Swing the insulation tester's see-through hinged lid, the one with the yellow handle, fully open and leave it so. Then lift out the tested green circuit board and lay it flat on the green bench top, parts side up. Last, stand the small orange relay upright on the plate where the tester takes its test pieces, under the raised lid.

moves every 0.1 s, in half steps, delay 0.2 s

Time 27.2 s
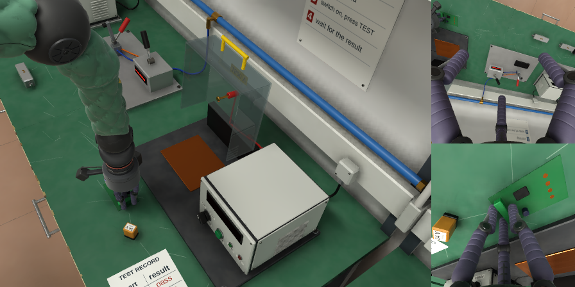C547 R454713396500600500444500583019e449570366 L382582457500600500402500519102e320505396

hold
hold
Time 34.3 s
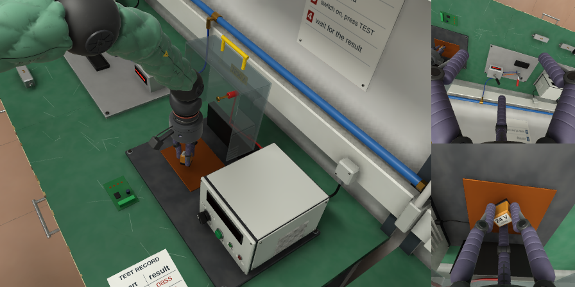C547 R491700426500600499404500528026e456575377 L382582457500600500402500519102e320505396

R500518500
R497508497500500500524
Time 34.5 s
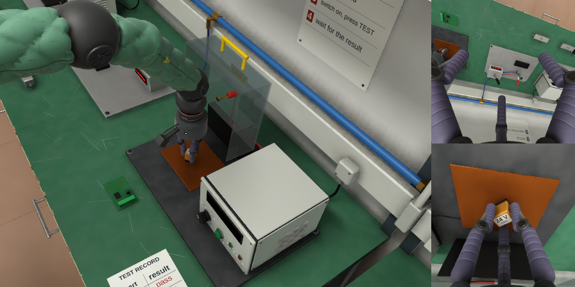C547 R493704430500600500404500527026e454582379 L382582457500600500402500519102e320505396

hold
hold
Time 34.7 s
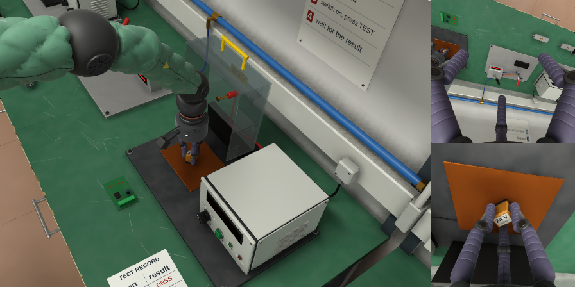C547 R493706431500600500404500527026e454585379 L382582457500600500402500519102e320505396

hold
hold
